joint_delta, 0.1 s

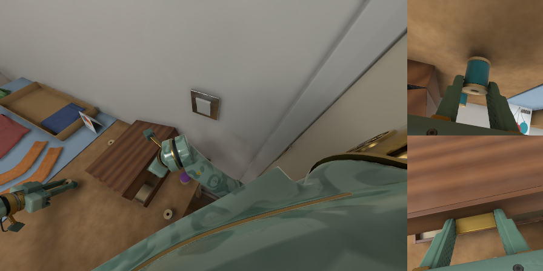R joints 8 -4 -40 124 139 114 -37, 375 24 154, 47 34 -81, 61 -79 2, 50. L joints 25 57 -36 73 119 -55 -54, 498 398 52, 44 -51 -74, 76 65 0, 31. Torso joints 393. Base. Camera 112 -32 619, 51 -25 -82, -45 -89 0

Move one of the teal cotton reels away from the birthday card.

R500500498501495501500494 L470508507515500524489498 B500500500
